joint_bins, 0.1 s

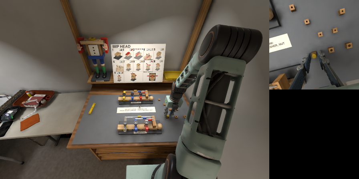R joints 24 37 7 116 -9 28 -10, 439 -132 913, -1 0 -100, 0 -100 0, 28. Torso joints 446. Base. Camera 3 133 1587, 73 -2 -68, -2 -100 0

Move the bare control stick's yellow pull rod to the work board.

128 126 128 128 128 130 128 52 128 128 128 128
